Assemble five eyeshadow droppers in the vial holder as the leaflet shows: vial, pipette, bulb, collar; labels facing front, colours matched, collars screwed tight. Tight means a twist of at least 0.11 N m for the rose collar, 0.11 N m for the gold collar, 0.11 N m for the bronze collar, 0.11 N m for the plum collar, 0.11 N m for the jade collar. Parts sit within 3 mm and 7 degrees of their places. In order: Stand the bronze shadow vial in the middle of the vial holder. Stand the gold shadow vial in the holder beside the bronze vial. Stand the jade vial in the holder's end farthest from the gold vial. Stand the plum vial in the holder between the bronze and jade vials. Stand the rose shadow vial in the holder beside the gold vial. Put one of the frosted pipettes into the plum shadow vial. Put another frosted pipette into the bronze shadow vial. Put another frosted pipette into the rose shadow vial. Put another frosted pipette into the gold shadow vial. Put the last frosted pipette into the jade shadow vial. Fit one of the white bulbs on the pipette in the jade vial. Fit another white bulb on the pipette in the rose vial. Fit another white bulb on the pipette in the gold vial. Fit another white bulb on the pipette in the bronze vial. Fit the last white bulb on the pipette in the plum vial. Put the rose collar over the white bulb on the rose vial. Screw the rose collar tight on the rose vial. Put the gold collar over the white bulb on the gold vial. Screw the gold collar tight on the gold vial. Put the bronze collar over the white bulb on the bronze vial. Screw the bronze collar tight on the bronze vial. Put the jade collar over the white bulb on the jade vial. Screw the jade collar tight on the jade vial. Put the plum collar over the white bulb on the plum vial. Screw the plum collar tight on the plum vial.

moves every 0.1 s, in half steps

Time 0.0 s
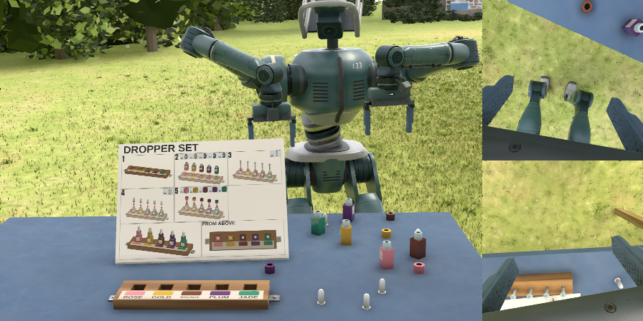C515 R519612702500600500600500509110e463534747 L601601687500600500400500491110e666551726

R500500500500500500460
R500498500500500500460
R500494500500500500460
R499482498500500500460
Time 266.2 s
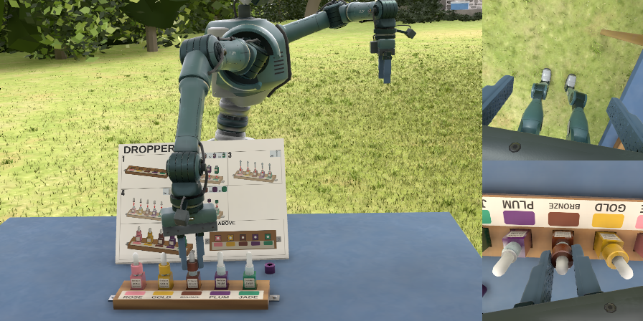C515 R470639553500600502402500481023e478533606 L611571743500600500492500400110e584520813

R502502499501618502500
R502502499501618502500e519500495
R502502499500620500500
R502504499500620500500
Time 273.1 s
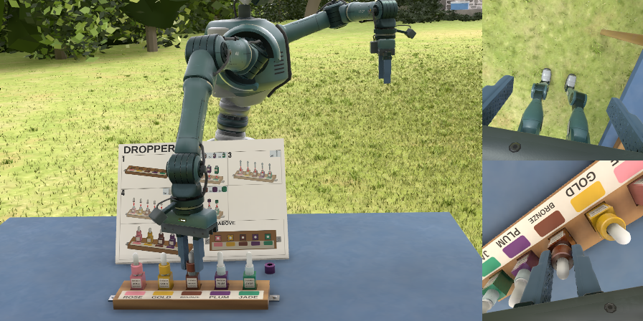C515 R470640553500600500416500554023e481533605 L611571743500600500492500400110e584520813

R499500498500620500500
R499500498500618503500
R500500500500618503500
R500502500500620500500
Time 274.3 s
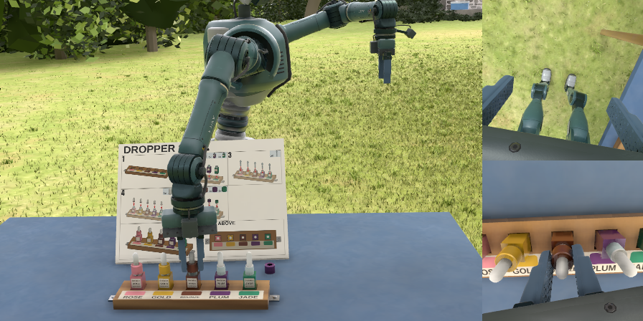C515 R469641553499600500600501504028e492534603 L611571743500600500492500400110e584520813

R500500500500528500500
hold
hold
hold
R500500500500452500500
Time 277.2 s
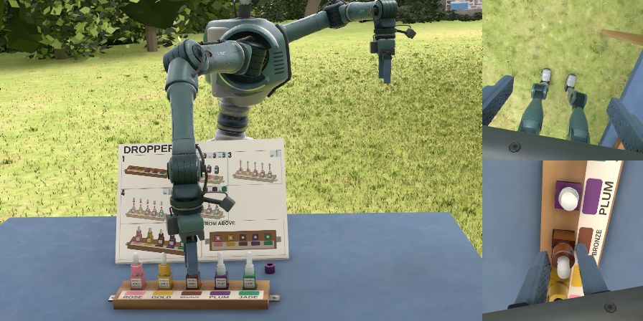C515 R470641553499600500525500403031e468537610 L611571743500600500492500400110e584520813

R500500500501382502500e476518512
R500500500500380500500
R498500501500388500483
R498500501501428502500
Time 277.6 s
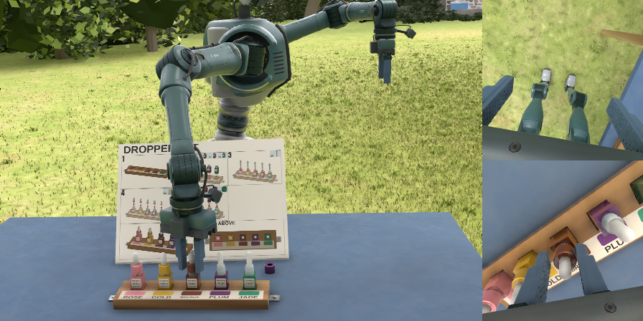C515 R470641553499600500593500464030e463540613 L611571743500600500492500400110e584520813

R500500500
R500500500500496500500
hold
hold
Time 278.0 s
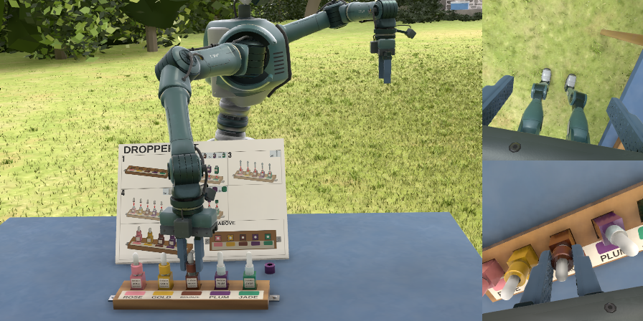C515 R470641553500600500597500476023e463541613 L611571743500600500492500400110e584520813

hold
R497500500500548500500
R497500500500596500500
R499500498501620502500
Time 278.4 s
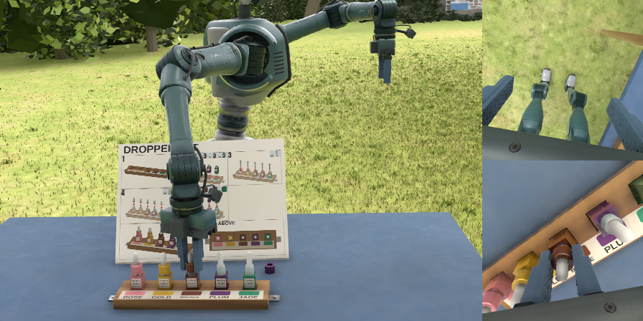C515 R470641553500600500589500455023e464540612 L611571743500600500492500400110e584520813

R499500498500620503500
R499500498498620501500
R497500500498618501500
R497500500500620500500
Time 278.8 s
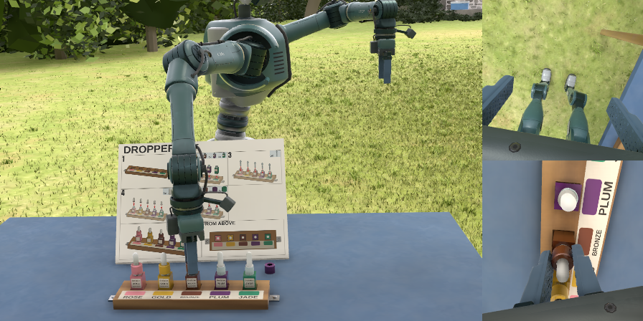C515 R470641553500600500513500401023e468537610 L611571743500600500492500400110e584520813

R500500500500620500500
R500500500498620501500
R502500499498618501500
R500500497500620500500
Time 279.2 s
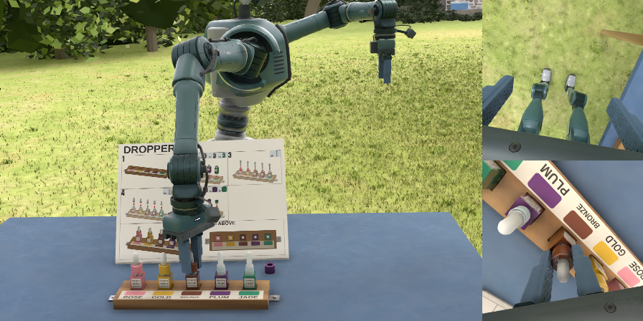C515 R470641553499600500433500426023e474534608 L611571743500600500492500400110e584520813

R500500497499620498500
R500500497497620500500
R500502497498620501500e522498492
R499502498498618501500
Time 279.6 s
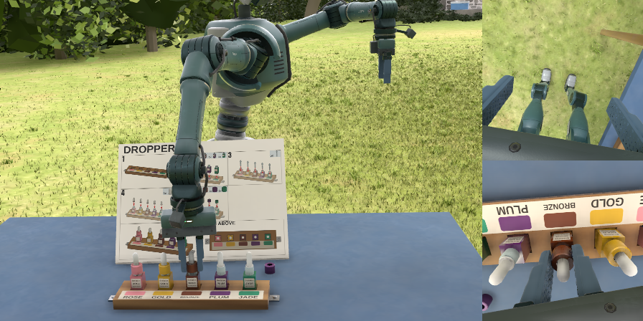C515 R470641553500600501400500503023e479533606 L611571743500600500492500400110e584520813

R499500498498620501500
R499500498498620501500
R499500498500618500500
R499500498500618500500
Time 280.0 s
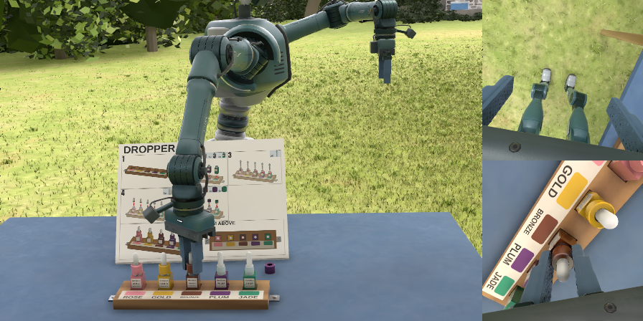C515 R470641553500600500437500578023e484533604 L611571743500600500492500400110e584520813

R500500500500620500500
R500502500500620500500
R500502500500620500500
R500500500500620500500e510502497
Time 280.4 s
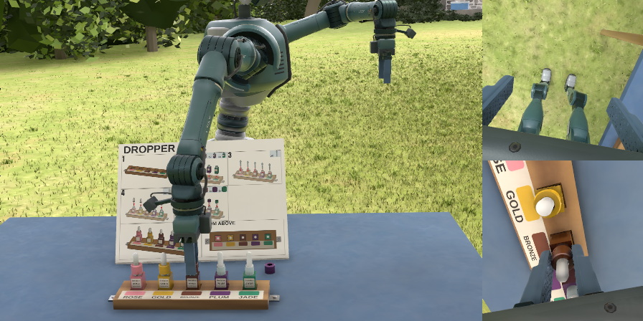C515 R470641553500600500518500598023e488533603 L611571743500600500492500400110e584520813

R500500500500620500500
R500500500500618500500
R500500500500618500500
R500500500500620500500
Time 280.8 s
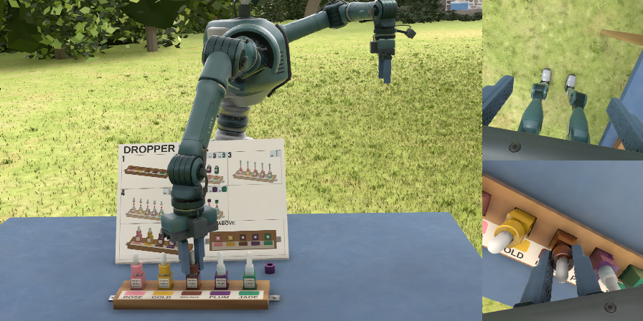C515 R470641553499600500581501559023e491534603 L611571743500600500492500400110e584520813

R500500500500612500510
R500500500500572500508
hold
R500500500499504498500
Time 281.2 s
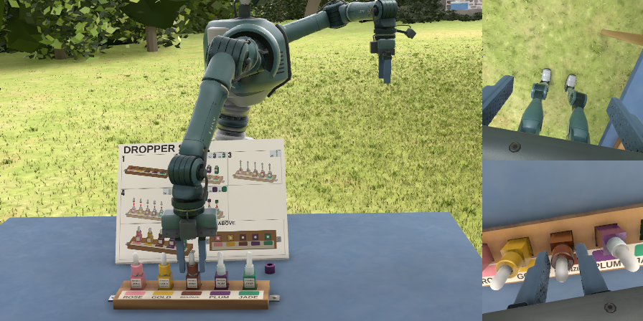C515 R470641553499600500600501499031e492534602 L611571743500600500492500400110e584520813

hold
R500500500500500500500
hold
hold
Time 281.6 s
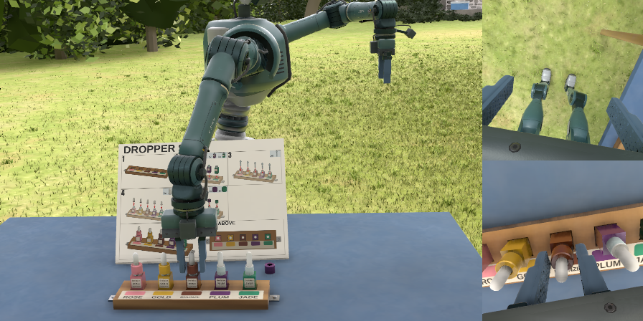C515 R470641553499600500600501498031e492534603 L611571743500600500492500400110e584520813

hold
R498500501500452500500
R498500501500402500500e486498502
R500500500500380500500
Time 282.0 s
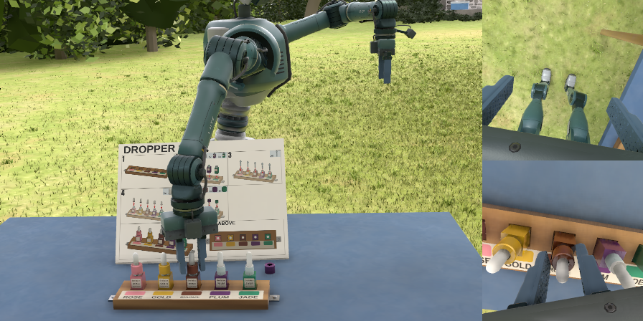C515 R469641553499600500595501531031e491534603 L611571743500600500492500400110e584520813

R502500499501378502500
R499500498500378503500
R499500498500378500500
R500500500500378500500e480498504
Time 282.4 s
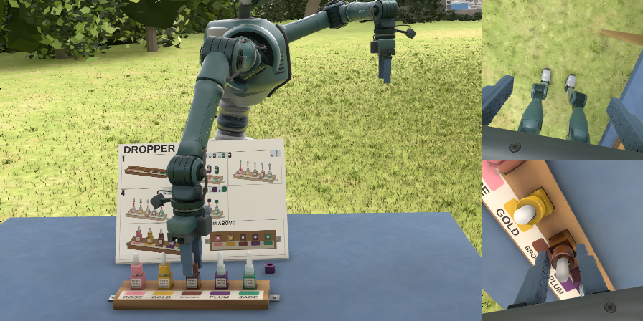C515 R470641553499600500536500593031e489534603 L611571743500600500492500400110e584520813

R498500501500378500500
R498500501500378500500
R500500500500386503483
R500500500498426501500
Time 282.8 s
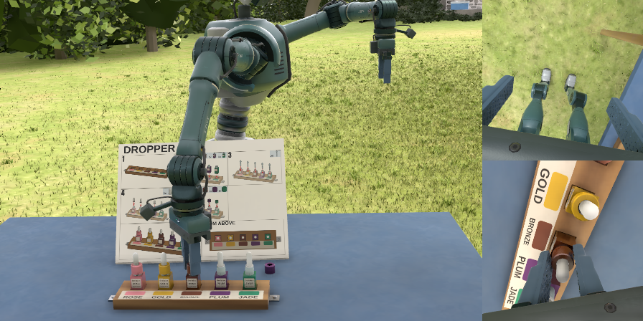C515 R470641553499600500446500584023e485533604 L611571743500600500492500400110e584520813

R500500500500472500500
hold
hold
hold
R500500500500550500500
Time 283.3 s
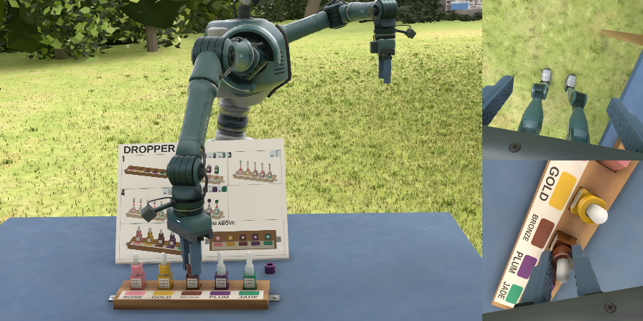C515 R469641553499600500442499582023e484533604 L611571743500600500492500400110e584520813

R500500500500598500500
R500500500500622500500
R500500500500622500500
R500500500499622498500
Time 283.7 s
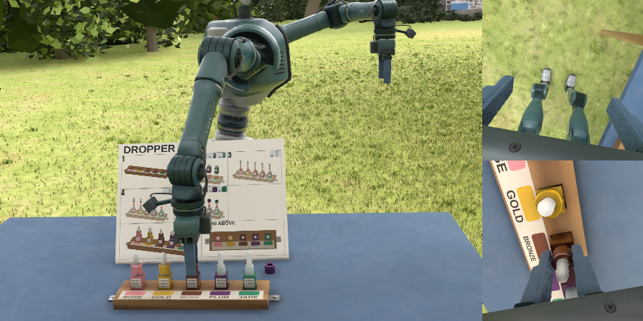C515 R469641553499600500516500599023e488534603 L611571743500600500492500400110e584520813

R502500499499620498500e507500499
R502500499500604500500
R502500499500584500500
R502500499499564498500
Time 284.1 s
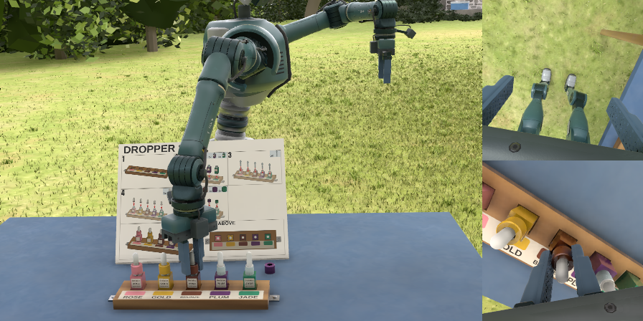C515 R470641553499600501579500561023e490534603 L611571743500600500492500400110e584520813

R502500499499548498500
R500500497499526498500
hold
hold
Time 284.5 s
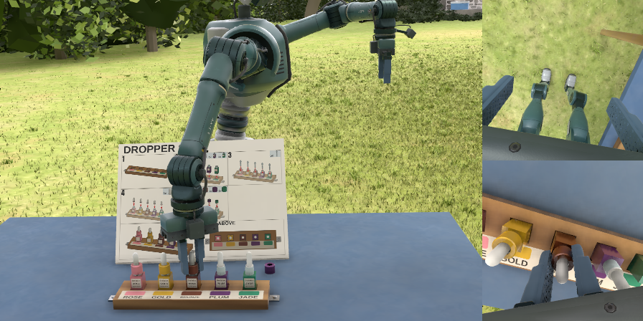C515 R470641553499600501590500543023e491535603 L611571743500600500492500400110e584520813

R500500497498502501513
hold
R500500500
hold
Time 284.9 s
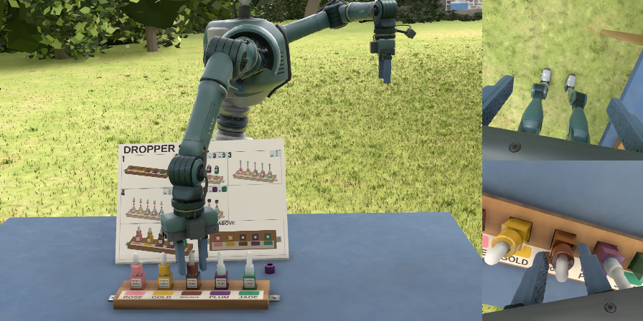C515 R470641553499600500591501542036e491534603 L611571743500600500492500400110e584520813

R498496501500500500506
R500478500
R500454500
R501426502499500498500
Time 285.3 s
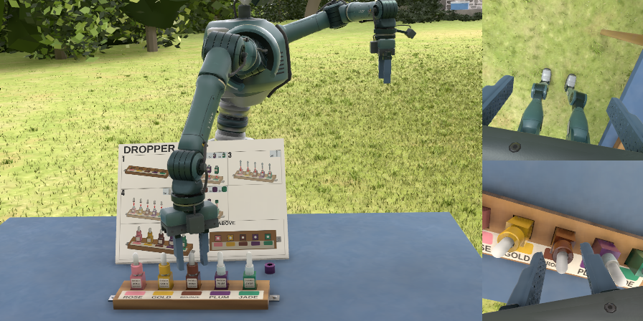C515 R470637553499600500591501542042e490530603 L611571743500600500492500400110e584520813

R502414506497500497500
R506428510495500497500
R510454518495500497500
R519480529495500497500
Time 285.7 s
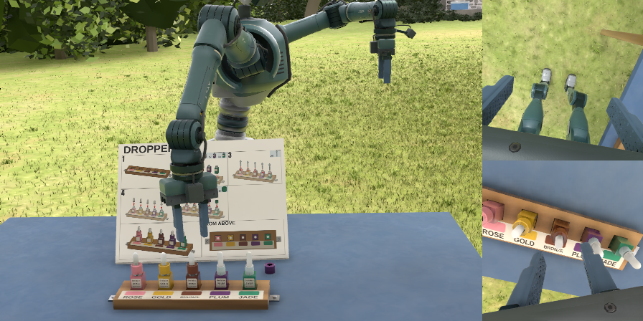C515 R471623555501600497591501542042e488515608 L611571743500600500492500400110e584520813

R525494542491500495500
R538506570486498493500e475446532
R549512592484498490500
R554516601485500492500
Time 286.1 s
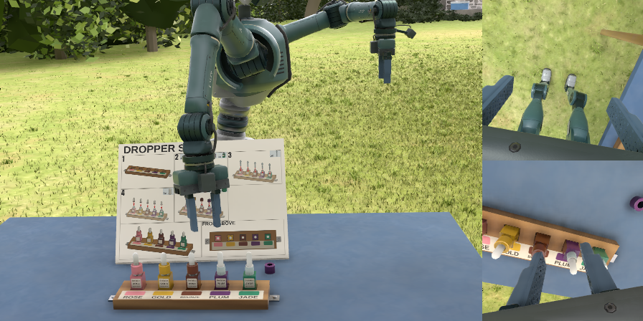C515 R478623568505599487590500543042e484505614 L611571743500600500492500400110e584520813

R544514593489500493500
R529510562
R513506528499500498500
hold
